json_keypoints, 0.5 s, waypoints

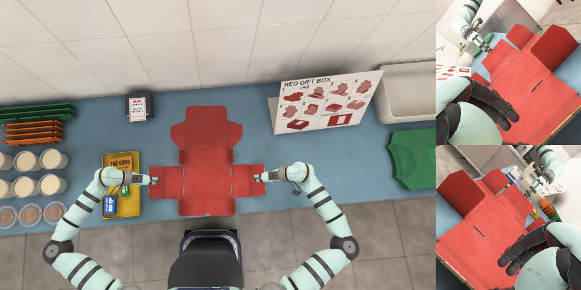R 516 -248 871, 1 24 -97, 0 97 24, 26, tips 12 18 105, 18 57 105, 3 57 105. L 513 230 871, 1 -23 -97, -1 97 -23, 25, tips 12 -19 105, 18 -56 105, 3 -57 105. Base. Camera 429 -63 1990, 21 0 -98, -2 -100 0
{"right": {"points": [515.7, -276.8, 987.6, 516.3, -270.4, 865.6, 516.4, -226.1, 876.5], "thumb": [11.8, 18.4, 104.8], "index": [17.6, 56.6, 105.2], "middle": [3.4, 56.7, 105.3]}, "left": {"points": [511.5, 258.2, 987.4, 512.9, 252.2, 865.4, 513.1, 208.2, 876.0], "thumb": [12.1, -18.7, 104.7], "index": [17.6, -56.5, 105.4], "middle": [3.4, -56.8, 105.5]}, "base": [0.0, 0.0, 0.000]}

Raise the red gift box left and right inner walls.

{"right": {"points": [517.2, -254.2, 999.7, 517.1, -217.1, 884.6, 517.0, -189.4, 897.6], "thumb": [13.5, 30.1, 102.4], "index": [17.6, 56.8, 105.3], "middle": [3.4, 56.9, 104.8]}, "left": {"points": [511.4, 235.6, 999.6, 512.3, 198.9, 884.3, 512.3, 171.5, 897.1], "thumb": [13.9, -30.4, 102.5], "index": [17.6, -56.7, 105.5], "middle": [3.4, -57.0, 105.5]}, "base": [0.3, 0.2, 0.000]}
